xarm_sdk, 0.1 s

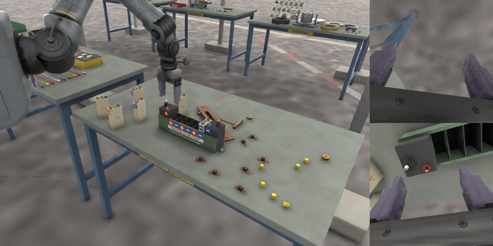R 150 -635 172, 0 0 -100, -91 -41 0, 76. L 578 -52 147, 0 0 -100, 0 100 0, 94. Base. Camera -808 -280 660, 78 -35 -52, -40 -91 1
right.set_servo_cartesian([149.9, -635.4, 171.9, 180.0, -0.1, -65.9])
right.set_gripper_position(685)
left.set_servo_cartesian([578.1, -52.0, 147.5, 180.0, 0.0, -180.0])
left.set_gripper_position(850)
base.move(0.0, 0.0, 0.0)

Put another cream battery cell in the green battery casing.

right.set_servo_cartesian([182.0, -614.5, 167.9, 180.0, -0.1, -85.9])
left.set_servo_cartesian([578.0, -51.9, 147.6, 180.0, 0.0, -180.0])
base.move(0.1, 0.0, 0.0)
